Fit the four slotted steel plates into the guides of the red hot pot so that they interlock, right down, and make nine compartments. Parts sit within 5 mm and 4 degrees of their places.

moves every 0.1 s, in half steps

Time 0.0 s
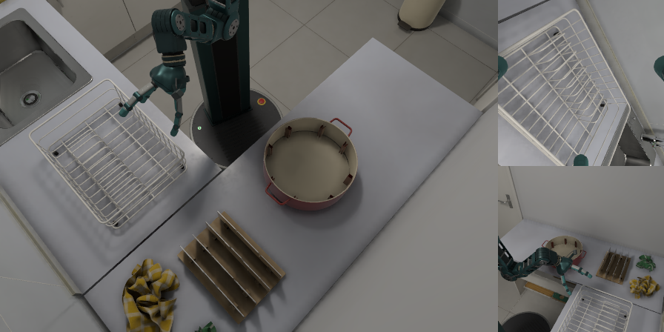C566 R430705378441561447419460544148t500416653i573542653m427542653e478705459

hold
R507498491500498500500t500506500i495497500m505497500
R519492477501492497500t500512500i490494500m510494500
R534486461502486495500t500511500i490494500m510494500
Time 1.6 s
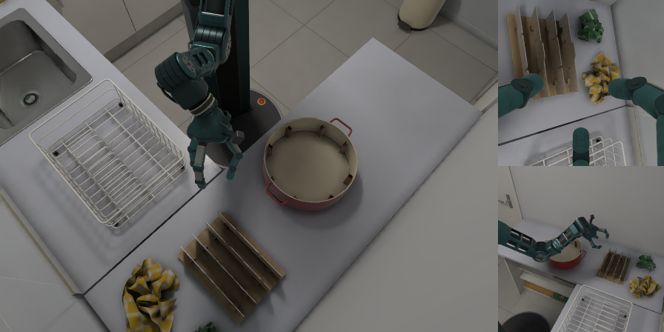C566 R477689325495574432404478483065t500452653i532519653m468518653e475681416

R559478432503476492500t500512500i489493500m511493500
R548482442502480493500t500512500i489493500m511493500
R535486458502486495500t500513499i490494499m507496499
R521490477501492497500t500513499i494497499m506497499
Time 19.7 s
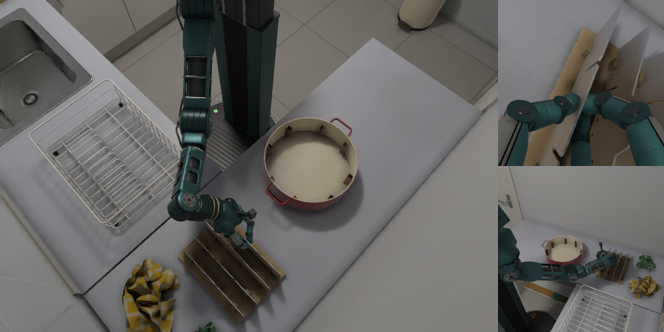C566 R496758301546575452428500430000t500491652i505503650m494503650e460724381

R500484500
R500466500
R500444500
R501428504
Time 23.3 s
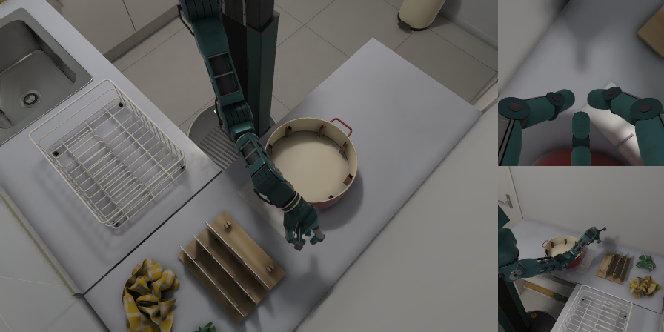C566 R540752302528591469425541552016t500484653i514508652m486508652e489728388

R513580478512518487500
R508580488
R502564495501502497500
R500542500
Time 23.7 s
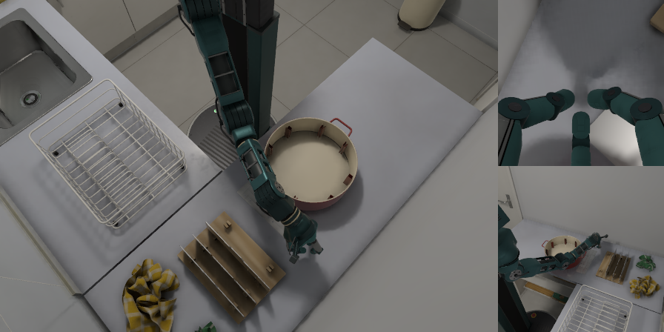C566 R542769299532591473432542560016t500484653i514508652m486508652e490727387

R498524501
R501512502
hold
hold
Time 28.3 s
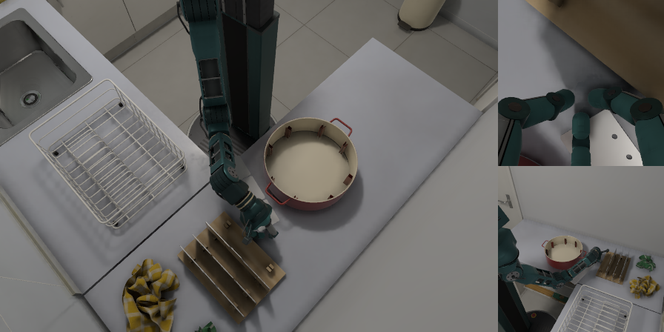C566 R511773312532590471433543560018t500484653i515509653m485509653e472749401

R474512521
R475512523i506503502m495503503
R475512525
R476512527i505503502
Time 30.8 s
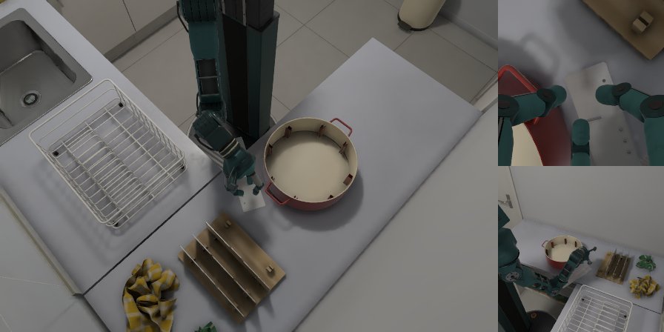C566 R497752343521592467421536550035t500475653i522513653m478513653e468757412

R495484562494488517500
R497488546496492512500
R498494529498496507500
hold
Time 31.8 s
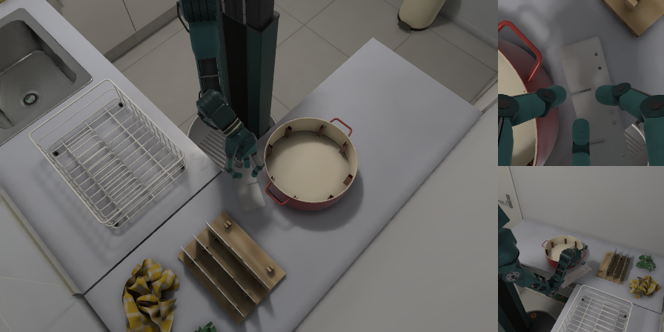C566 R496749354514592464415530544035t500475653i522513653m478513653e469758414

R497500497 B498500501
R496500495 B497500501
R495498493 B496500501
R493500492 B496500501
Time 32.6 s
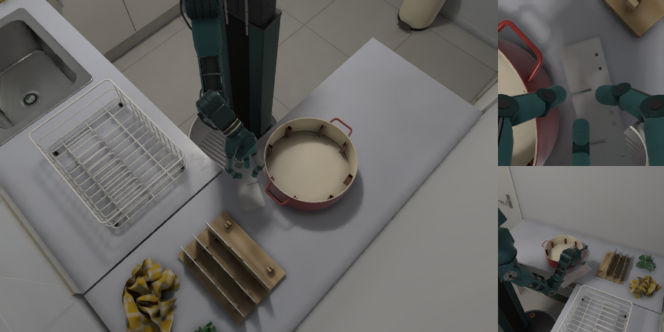C566 R497749354514592464415530543035t500475653i522513653m478513653e470757415

R486500486 B491500503
R483500485498502501500 B491500503
R483498483 B490500503
R482500481500502500500 B489500504
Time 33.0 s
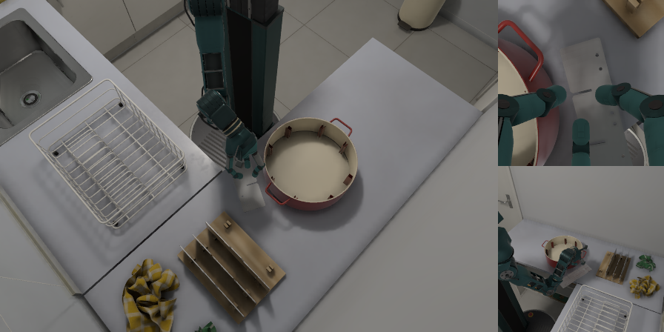C566 R497749353514592464415530543035t500475653i522513653m478513653e472757417

R482500481 B489500504
R480500482 B489500504
R477500479500502500500 B488500504
R477500479 B486500504
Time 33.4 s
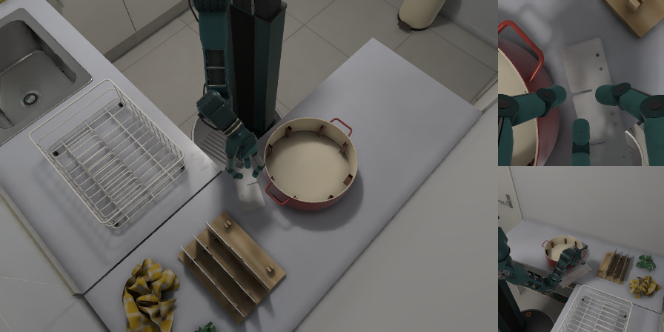C566 R497749353514592464415530543035t500475653i522513653m478513653e473755419

R477500479500502500500 B486500504
R476498477 B486500505
R475498475500502500500 B485500505
R474500474500502500500 B485500505
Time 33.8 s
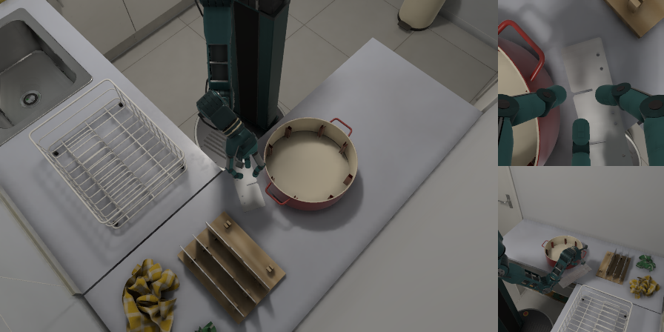C566 R497749354515592464415530543035t500475653i522513653m478513653e475753421

R473500474 B485500505
R473500474498502501500 B484500505
R472500472498504501500 B483500505
R473500474 B484500505
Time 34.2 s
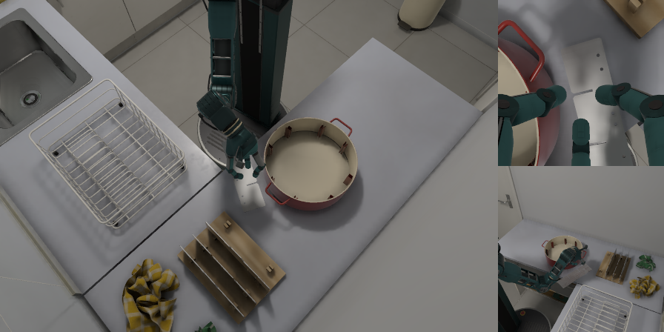C566 R497749353514592464415530543035t500475653i522513653m478513653e477751424

R472498472500502500500 B484500506
R469500471 B483500506
R469500471501502502500 B483500506
R470498473 B483500505
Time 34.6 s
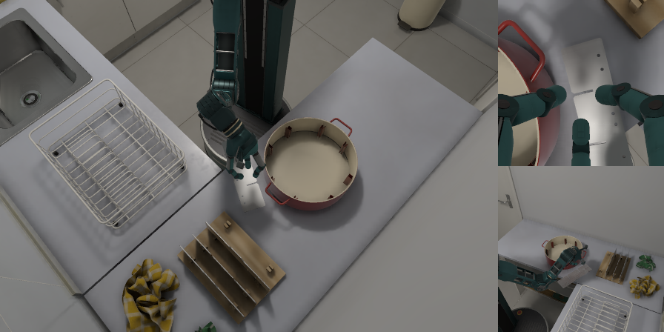C566 R497749353514592464414529542035t500475653i522513653m478513653e479748427

R470500473500504500500 B483500505
R469500471 B482500506
R469500471 B482500506
R470500473498502501500 B483500506
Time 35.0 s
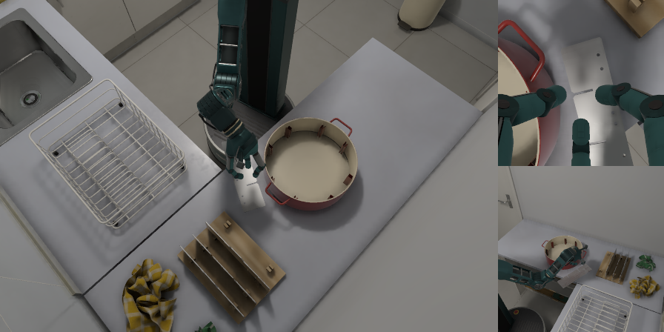C566 R497749353514592465415529543035t500475653i522513653m478513653e481745430

R470500473 B483500505
R469500471500504500500 B483500505
R469498471 B484500505
R470498473 B484500506
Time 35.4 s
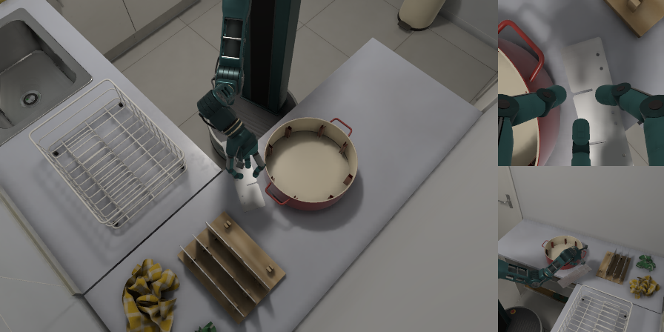C566 R497749353514592465415529543035t500475653i522513653m478513653e483741433

R472500472498502501500 B484500506
R473500474 B484500505
R471500477500502500500 B485500505
R471500477500504500500 B485500505
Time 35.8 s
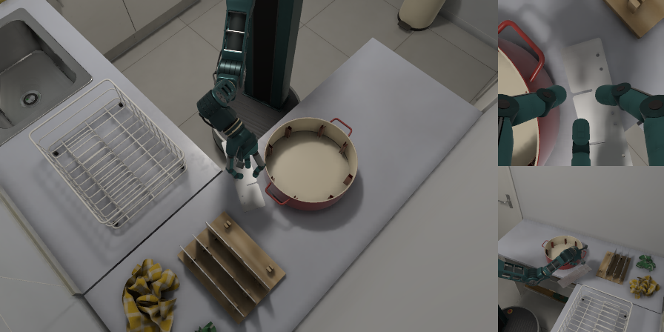C566 R497749353514592464415529543035t500475653i522513653m478513653e484737436

R473500476 B485500505
R473500476 B486500504
R476498477500502500500 B487500504
R477500479 B487500504
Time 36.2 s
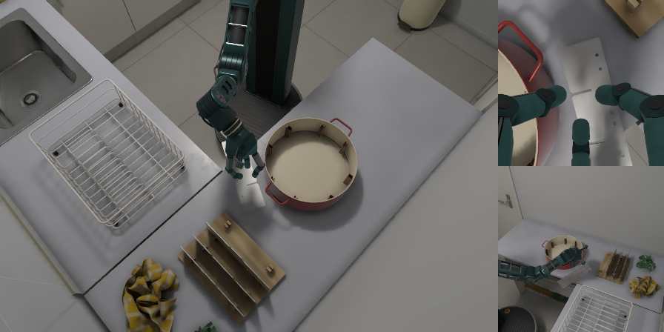C566 R497749353514592464415529543035t500475653i522513653m478513653e486732438

R477500479500502500500 B487500504
R479500480 B488500504
R480498482498502501500 B489500504
R481500484 B490500504
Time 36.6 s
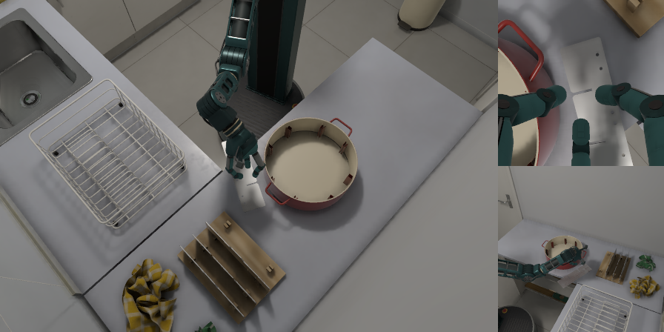C566 R497749353514592465415529543035t500475653i522513653m478513653e487728440

R481500484500502500500 B490500503
R481500486 B491500503
R482500488500502500500 B492500502
R485500489 B493500502
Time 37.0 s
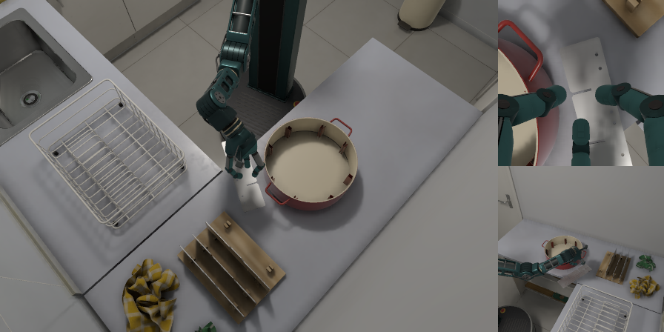C566 R497749354514592464415529543035t500475653i522513653m478513653e488724442

R487500488 B493500502
R489498489 B494500502
R491500493500502500500 B495500502
R491500495 B496500501
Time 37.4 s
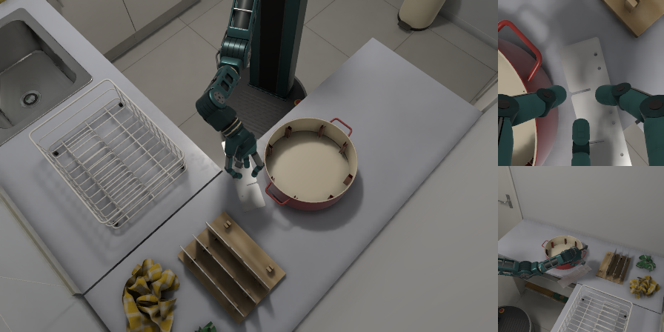C566 R496749354514592464415529543035t500475653i522513653m478513653e488721443

R491500495 B497500501
R494500496 B498500500
R495500498
B499500500
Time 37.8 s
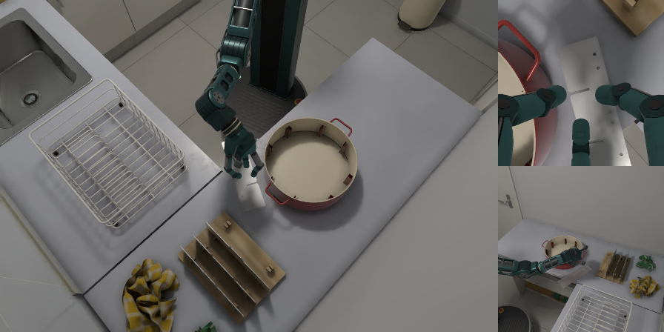C566 R496749354514592464415529544035t500475653i522513653m478513653e488720443

R497500499
hold
hold
hold
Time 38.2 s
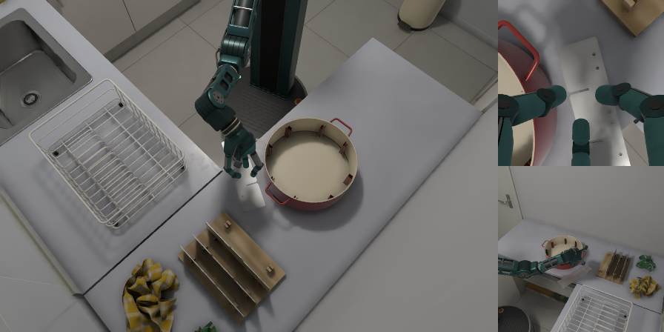C566 R495749354514592464415529544035t500475653i522513653m478513653e488720443

R497502503496498506500
R493506509492496512500
R490508513487492516500
R487510516485490521500
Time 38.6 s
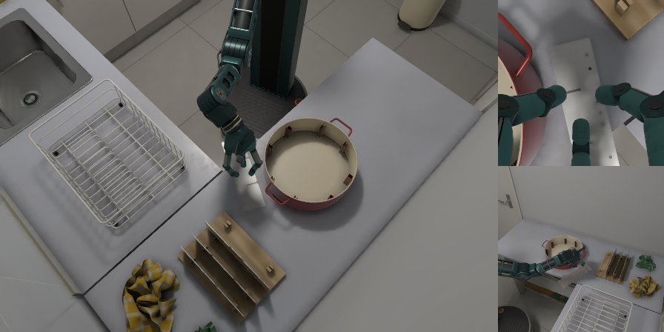C566 R494750355508591459411525539035t500475653i522513653m478513653e489725445

R484514519482488524500
R485514521481486527500
R483514522479486530500
R484512524479486530500
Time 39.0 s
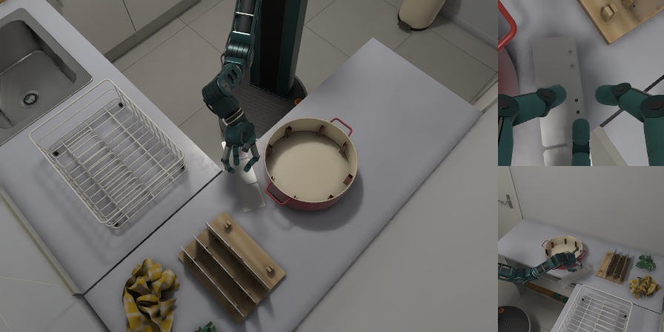C566 R490752359495584446404512527035t500475653i522513653m478513653e490736452

R486510525481486529500
R486510525482486531500
R489510526482486531500
R491508527484486530500
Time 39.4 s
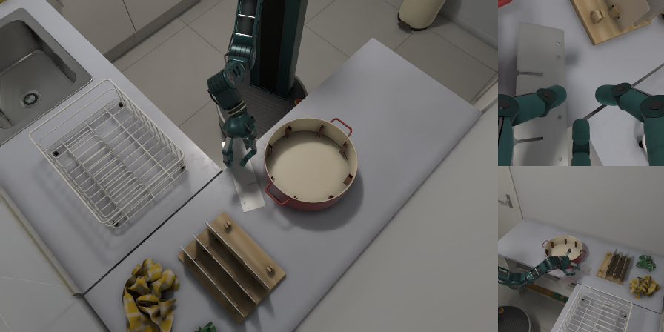C566 R486754365483571431402490515035t500475653i522513653m478513653e492746460

R493508531484484530500
R493508531484484530500
R493506531484486530500
R494506533485486532500
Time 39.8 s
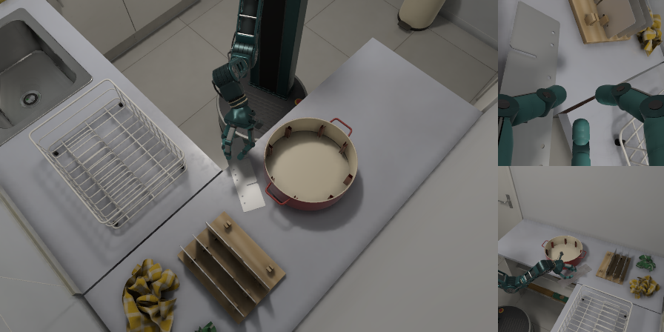C566 R484755372477556421405469506035t500475653i522513653m478513653e495754470

R497506536487484531500
R499504535487484531500
R501504536487484531500
R501504536487484533500
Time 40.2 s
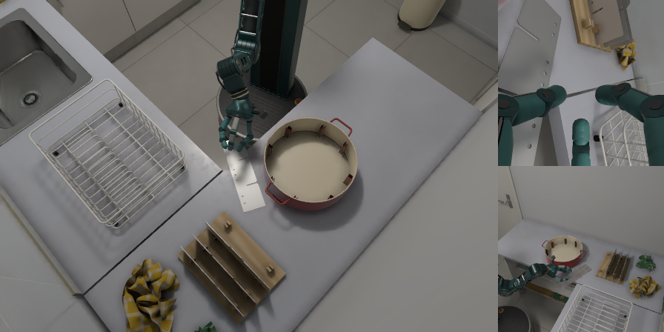C566 R484756378475543413414450500035t500475653i522513653m478513653e497760480

R502504538487484533500
R505504539489484532500
R505504541489484532500
R507504540489484532500
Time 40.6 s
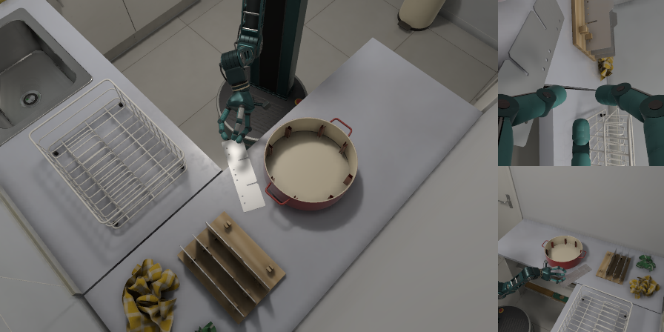C566 R485756388478527406431427495035t500475653i522513653m478513653e500765492

R510504541489484532500
R511502543492484533500
R511502543492484533500
R512502542492484533500
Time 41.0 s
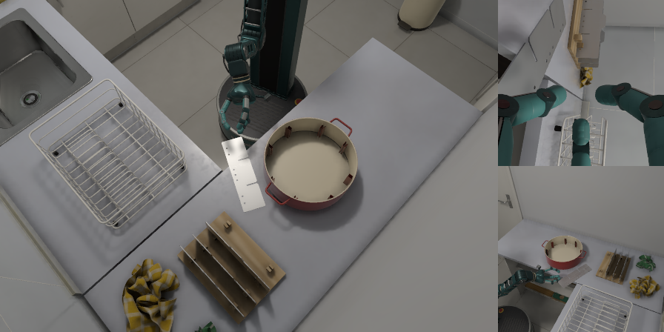C566 R488757397485515402453412493035t500475653i522513653m478513653e503769504

R513504544494484533500
R513510544494484533500
R512536541495486530500
R511564534495488526500
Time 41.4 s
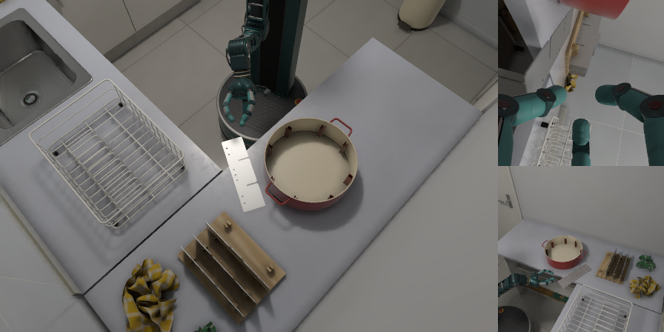C566 R491762407494508401475403493035t500475653i522513653m478513653e506770517

R506576521498492516500
R502572510
R501554502
R500534500500500500500
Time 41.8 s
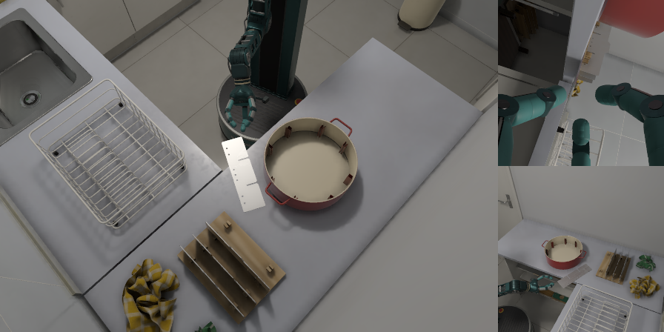C566 R491775409496507400480402494035t500475653i522513653m478513653e509770526

R500516500
hold
R500500500
hold
R500500496
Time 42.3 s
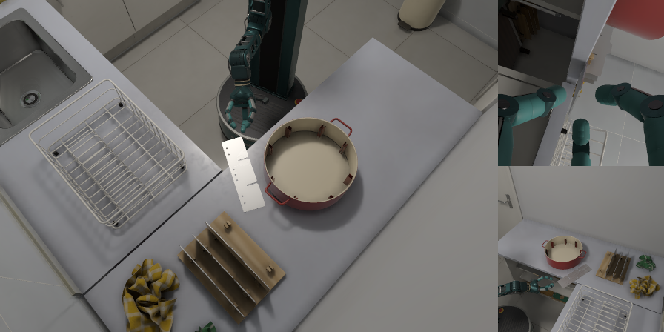C566 R491777409496507400480402494035t500475653i522513653m478513653e509770526

R498496484
R497494471
R498496462
R498498458
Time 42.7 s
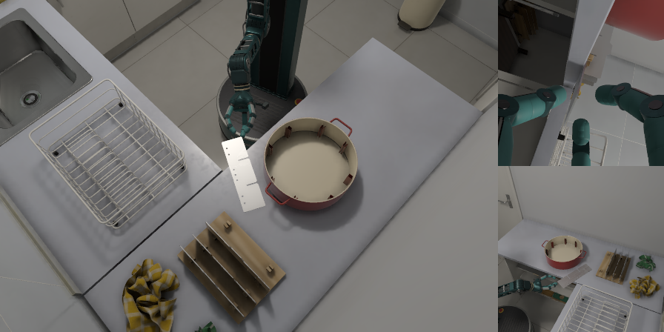C566 R491776403496507400480402494035t500475653i522513653m478513653e508770521

R496498458
R499500464
R500500478
hold
